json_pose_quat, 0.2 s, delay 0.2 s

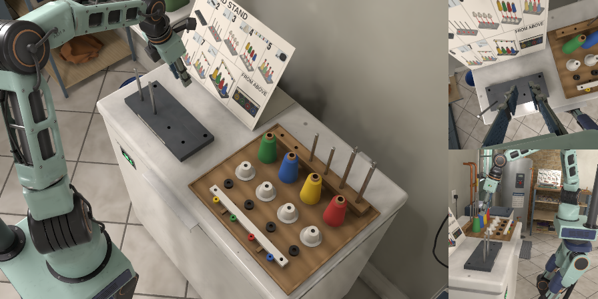R 529 206 237, 26 -2 -97, -9 -100 0, 30. Base. Camera -35 -552 1209, 40 42 -82, 72 -70 -1
{"arm": {"position": [0.529, 0.206, 0.237], "rotation": [0.006, 0.991, -0.044, 0.129], "gripper": 0.030}, "base": [0.000, 0.000, 0.000]}

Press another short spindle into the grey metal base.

{"arm": {"position": [0.570, 0.113, 0.238], "rotation": [0.009, 0.990, -0.044, 0.132], "gripper": 0.034}}
